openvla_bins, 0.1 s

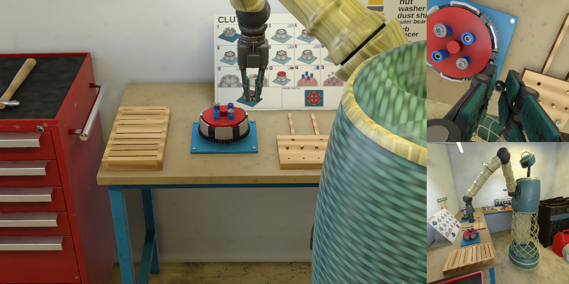R 107 -137 1605, 3 85 52, 100 -1 -3, 14. Base. Camera 895, -3 -85 -53

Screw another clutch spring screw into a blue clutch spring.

115 123 137 128 128 128 1 128 128 128
